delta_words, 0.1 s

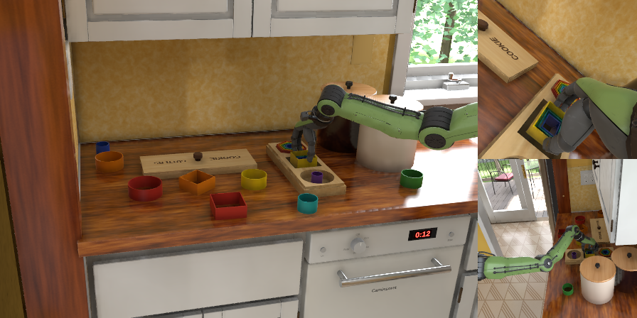R 211 648 1575, 1 100 1, -38 -1 92, 58, tips 16 10 124, 24 85 126, 7 83 125, -10 43 56. Base. Camera 710, 1 39 92, 100 -2 0

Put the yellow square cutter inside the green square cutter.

R down 8 tipaway 0 close 15t501512499i499495500m500494499r500500500 B500500500
